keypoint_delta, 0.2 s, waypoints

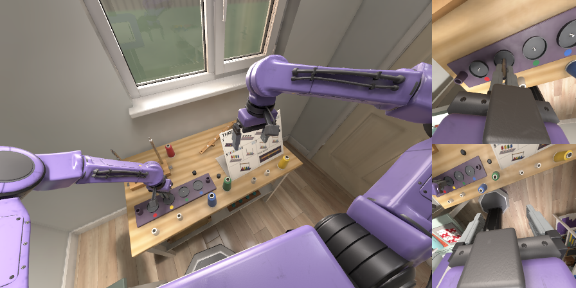R 113 353 317, 0 100 0, 95 0 31, 94. L -246 695 276, 0 100 0, 99 0 -10, 11. Base. Camera 782, 0 76 65, 100 0 0

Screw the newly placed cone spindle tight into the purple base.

R500500500 L500500500484500490516500510 B500500500
